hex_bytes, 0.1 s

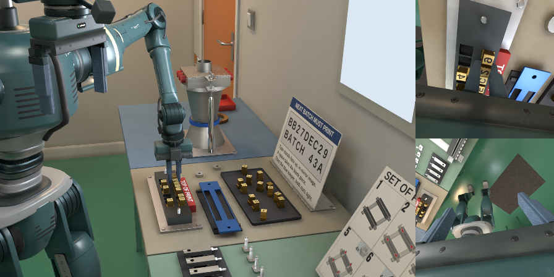R -202 228 736, 0 100 0, -46 0 -89, 110. L -101 699 1390, 0 100 1, 97 -1 23, 15. Base. Camera 749, 0 38 93, 100 0 0

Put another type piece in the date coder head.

8008008008008008000008077FA7F9800800800BA2800800800
